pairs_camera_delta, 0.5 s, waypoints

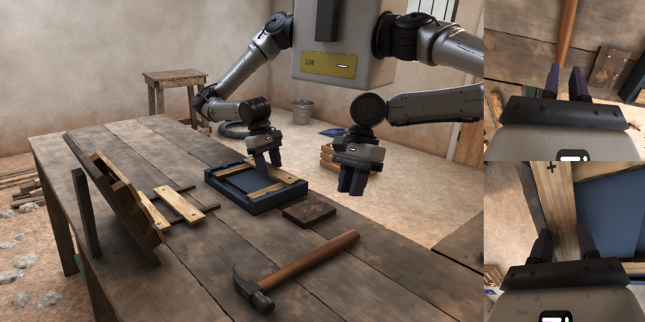R 84 15 1066, 27 95 16, -80 31 -51, 44. L 240 61 774, -19 98 11, -60 -20 77, 20. Base. Camera 493, -1 -92 -40

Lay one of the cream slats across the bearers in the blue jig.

R: position x=+1 y=+3 z=+2 rotation rx=-2.8 ry=-1.0 rz=+3.8 grip=+15 | L: position x=+0 y=+0 z=-1 | base forward=+0 left=+0 turn_left=+0.0
